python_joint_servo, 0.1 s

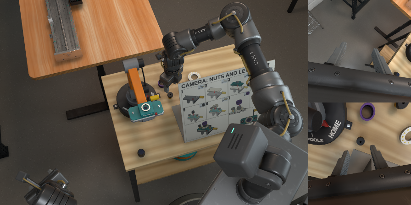R joints 103 42 -126 99 -62 5 -34, 522 -354 111, 0 0 -100, -1 -100 0, 48. L joints 131 49 -118 130 -65 -15 -18, 548 292 357, 64 -7 -77, -10 -99 0, 60. Torso joints 730. Base. Camera 125 286 1308, 29 -39 -87, -79 -61 0
right.servo_j([1.792, 0.731, -2.195, 1.725, -1.079, 0.093, -0.598])
right.gripper.move(0.048)
left.servo_j([2.288, 0.847, -2.051, 2.261, -1.126, -0.261, -0.311])
left.gripper.move(0.060)
torso.move(0.730)
base.move(0.000, 0.000, 0.000)

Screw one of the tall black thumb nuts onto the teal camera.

right.servo_j([1.765, 0.739, -2.203, 1.725, -1.055, 0.065, -0.635])
left.servo_j([2.287, 0.848, -2.051, 2.261, -1.125, -0.262, -0.312])
